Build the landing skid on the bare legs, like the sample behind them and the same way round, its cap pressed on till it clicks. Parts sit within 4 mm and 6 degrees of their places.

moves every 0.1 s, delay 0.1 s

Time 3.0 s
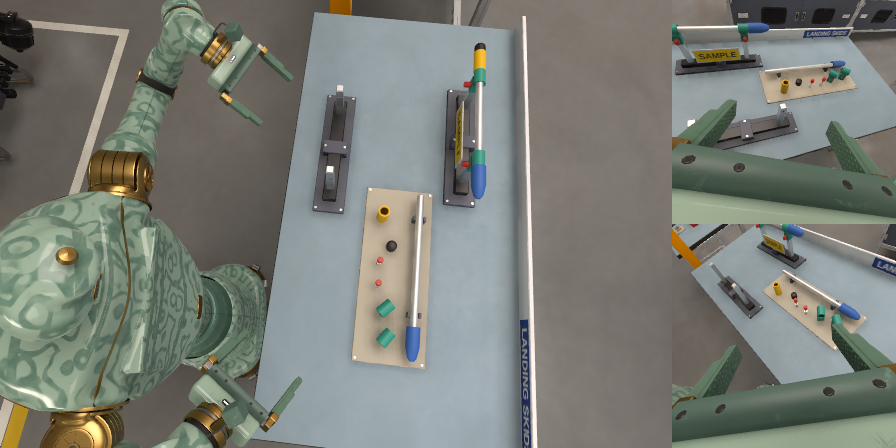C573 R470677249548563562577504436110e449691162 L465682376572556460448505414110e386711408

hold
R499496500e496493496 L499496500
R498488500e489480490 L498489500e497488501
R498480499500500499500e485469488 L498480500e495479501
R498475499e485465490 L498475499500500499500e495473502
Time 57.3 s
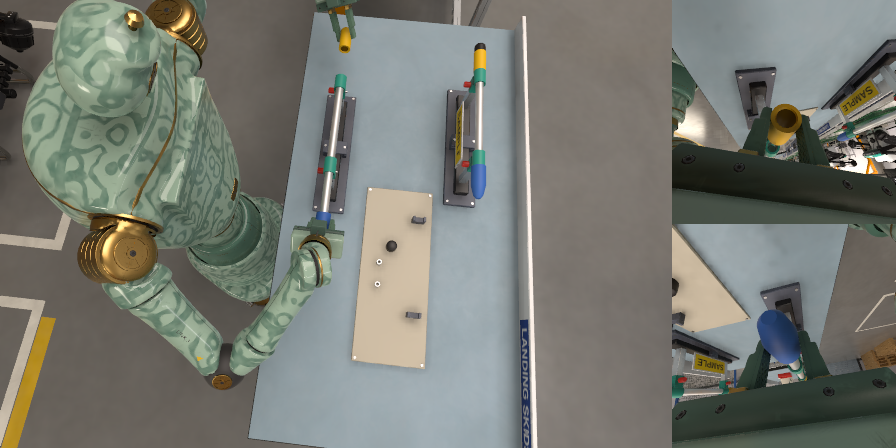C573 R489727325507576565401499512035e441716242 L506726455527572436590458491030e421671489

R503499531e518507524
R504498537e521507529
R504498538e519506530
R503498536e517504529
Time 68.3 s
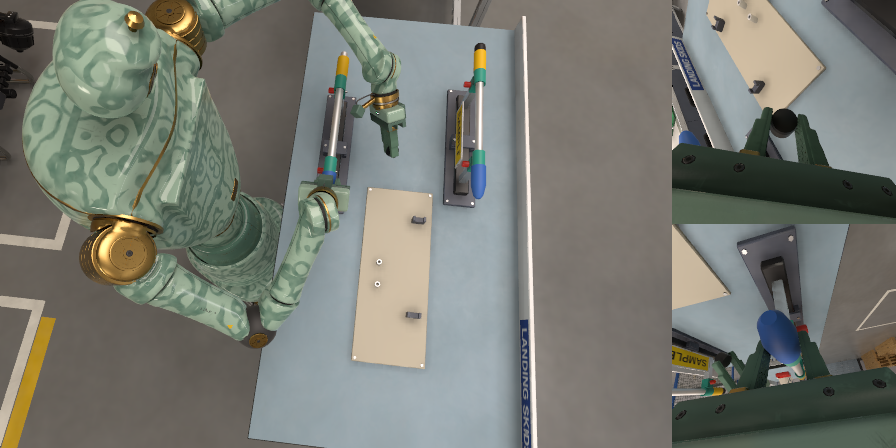C573 R492726350507576564401499511035e454720261 L534733378519576437479565573029e474676462

L494487553510526479500
L493489552509526480500
L492490551508526480500
L491491551508525481500
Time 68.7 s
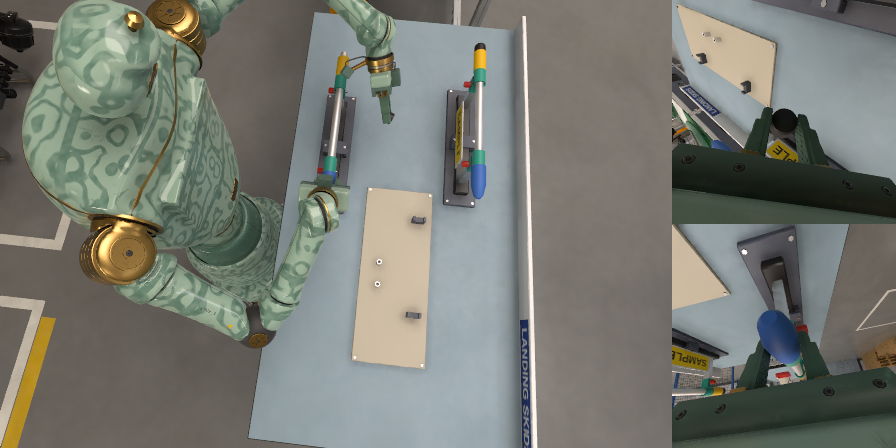C573 R492726350507576564401499511035e454720261 L531728399520577440527554579029e461675473

L490492550507525481500
L489494549507524482500
L488495549506523482500
L487496548505523483500
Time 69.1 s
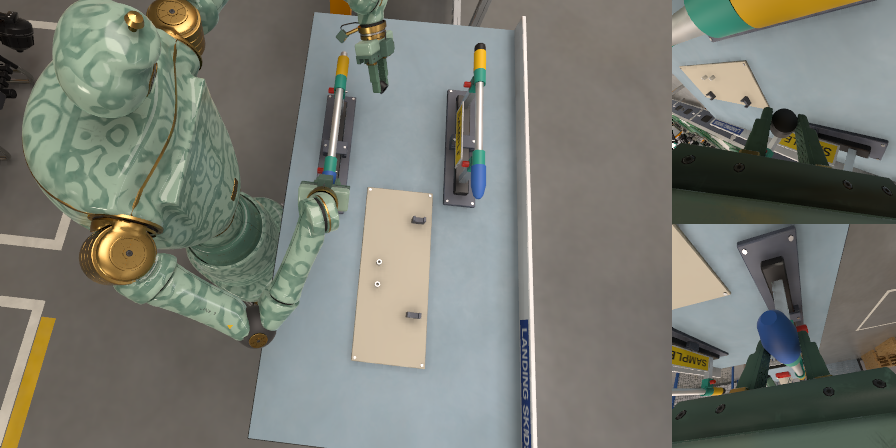C573 R492726350507576564401499511035e454720261 L527725419521577440566534567029e449675481

L486497546504523483500
L485498544504523482500
L484498542504523481500
L482499540504523481500
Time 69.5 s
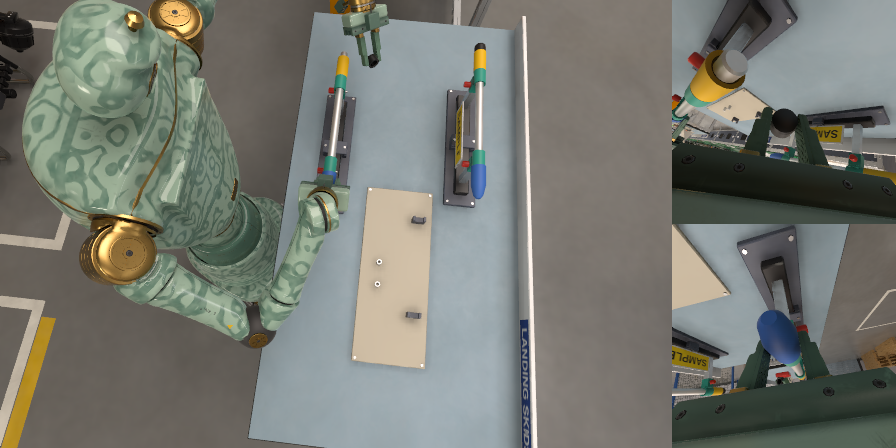C573 R492726350507576564401499511035e454720261 L521724438522575438590509542029e438673486

L480500535505524480500
L478501529505524479500
L477503519506524480500
L476504509506522481500
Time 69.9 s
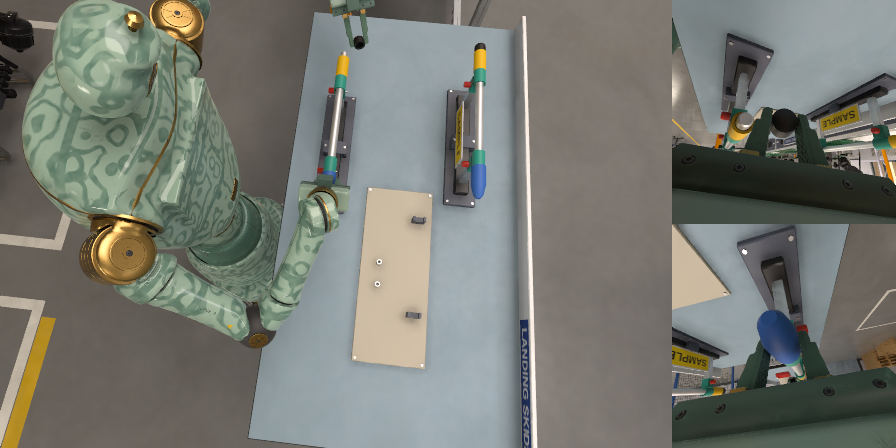C573 R492726350507576564401500511035e454720261 L512724450523573436597478509029e428671488

L480504499505517485500
L485504494503511491500
L492503495501506496500
L497501499
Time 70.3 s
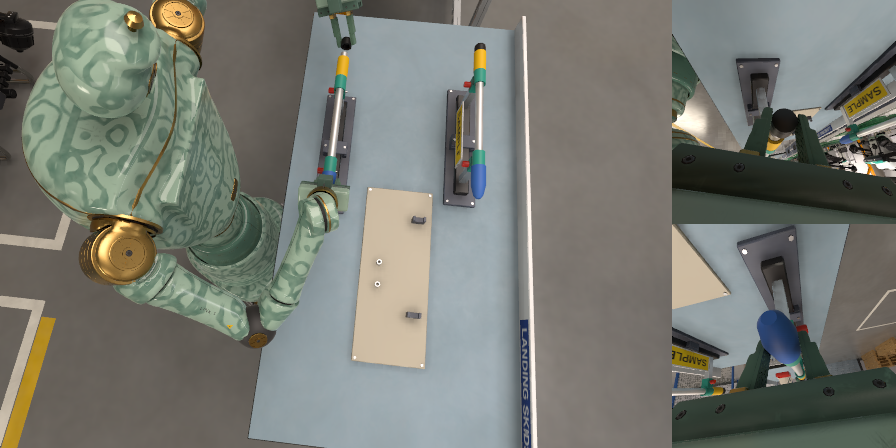C573 R492726350507576564401500511035e454720261 L505726449523573436592463490029e423669489

hold
L500500501500500500500
L500500500
L500500498
L499500496
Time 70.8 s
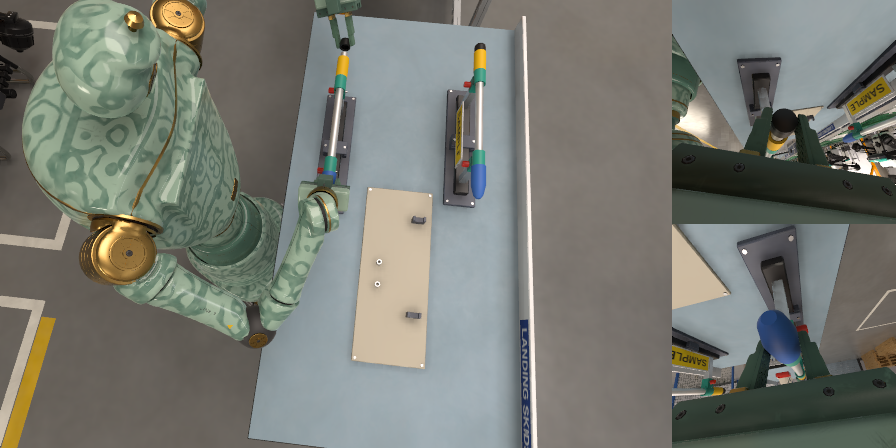C573 R492726350507576564401500511035e454720261 L505726448522573436592463490029e423668489

L499500495500499500500
L499499495
L500499496
L500500496499500500500
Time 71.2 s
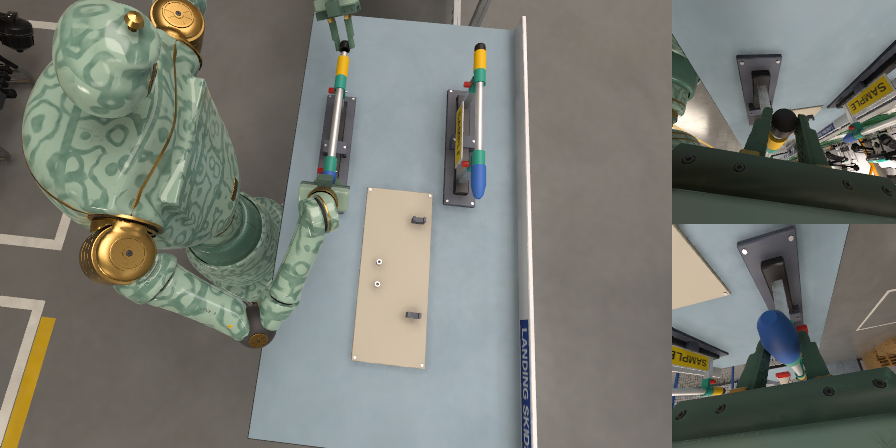C573 R492726350507576564401500511035e454720261 L505726446523573436592463491029e422668489

L499500495
L499500495
L499500495
L499500495
